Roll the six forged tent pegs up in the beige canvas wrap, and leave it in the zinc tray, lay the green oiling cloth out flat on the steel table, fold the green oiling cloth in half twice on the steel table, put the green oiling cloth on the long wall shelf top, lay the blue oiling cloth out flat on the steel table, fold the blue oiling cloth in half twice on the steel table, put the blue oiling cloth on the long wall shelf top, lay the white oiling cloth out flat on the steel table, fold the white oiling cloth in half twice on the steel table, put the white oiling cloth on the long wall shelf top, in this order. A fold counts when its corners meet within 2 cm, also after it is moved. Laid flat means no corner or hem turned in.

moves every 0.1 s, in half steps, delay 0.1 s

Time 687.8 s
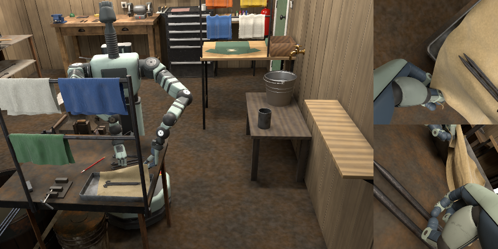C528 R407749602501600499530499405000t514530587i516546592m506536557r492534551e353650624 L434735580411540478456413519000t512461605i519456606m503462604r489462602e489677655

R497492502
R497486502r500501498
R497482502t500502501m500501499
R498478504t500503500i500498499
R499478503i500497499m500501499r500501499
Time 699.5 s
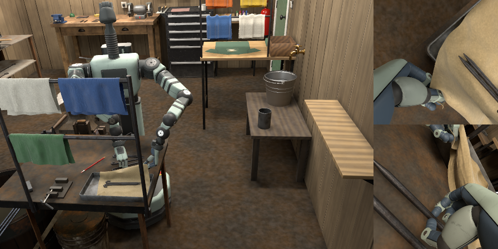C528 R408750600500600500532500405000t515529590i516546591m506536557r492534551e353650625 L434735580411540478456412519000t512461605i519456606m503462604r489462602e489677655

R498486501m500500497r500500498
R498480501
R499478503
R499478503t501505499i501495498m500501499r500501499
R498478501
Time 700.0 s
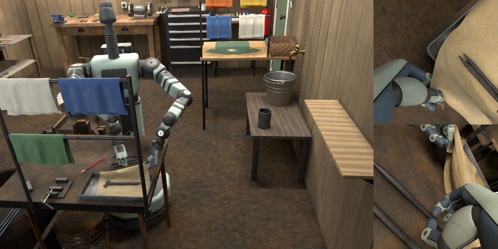C528 R408747600500600500533500405000t514529590i516546591m506536554r492534549e353648625 L434735580411540478456412519000t512461605i519456606m503462604r489462602e489677655

R498480501
R498480501m500501499r500501499
R498480501
R498478501
R499478503
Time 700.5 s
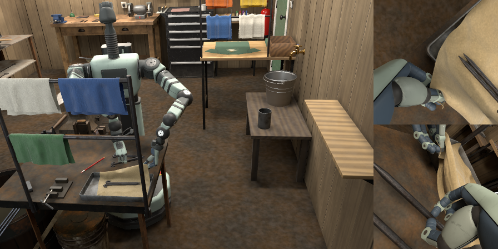C528 R408741600500600500532500405000t515530590i516546592m505538553r492535547e352643625 L434735580411540478456412519000t512461605i519456606m503462604r489462602e489677655

R499480503
R498488501
R498494501
hold
hold
R498490501499502498500
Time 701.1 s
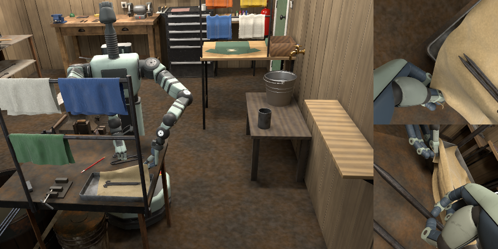C528 R408738600500600500532500405000t515530590i516546592m505538552r492535547e352641625 L434735580411540478456412519000t512461605i519456606m503462604r489462602e489677655

R497484499497506499500
R497472495496510500500
R498462492496514500500e504486502
R496454484495520498500
R494454478492524498500
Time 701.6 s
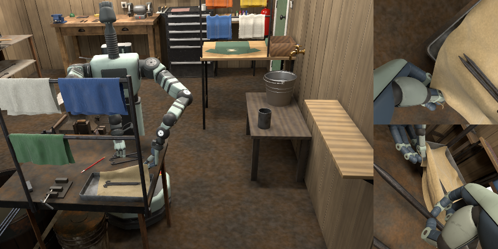C528 R408732598500600497524497403000t515530590i516546592m505538552r492535547e352639625 L434735580411540478456412519000t512461605i519456606m503462604r489462602e489677655

R494462473493524499500
R494470469493522499500
R493480460493520499500
R492488454495516498500
R490494446496512500500
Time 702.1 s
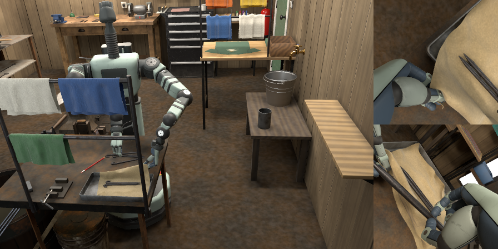C528 R407724587500600491503491400000t515530590i516546592m505538552r492535547e356636627 L434735580411540478456412519000t512461605i519456606m503462604r489462602e489677655

R489494440496512500500
R489496440496510500500
R490498441497508499500
R494508441
R496518440499502498500
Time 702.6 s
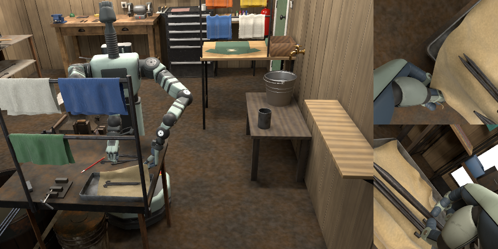C528 R404723572499599488495488401000t515530590i516546592m505538552r492535547e357638626 L434735580411540478456412519000t512461605i519456606m503462604r489462602e489677655

R499530441
R500538447
R503540464
R503536480
R503532494
